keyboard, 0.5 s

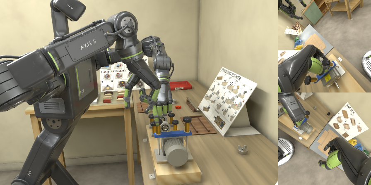R -14 238 637, -34 94 -4, 94 34 10, 26, tips 15 18 124, 15 75 126, 7 44 74, -10 40 66, -22 39 60. L 53 375 849, 0 100 0, 15 0 99, 13, tips 17 -27 124, 15 -67 125, 7 -43 66, -10 -41 58, -21 -40 53. Base. Camera 1407, -1 29 96, 100 5 0

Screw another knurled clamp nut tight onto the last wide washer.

L> e22 x13 thumb 0 -11 -5 index 2 11 -5 middle 0 -1 -2 ring -1 -1 -1 little 0 0 -1
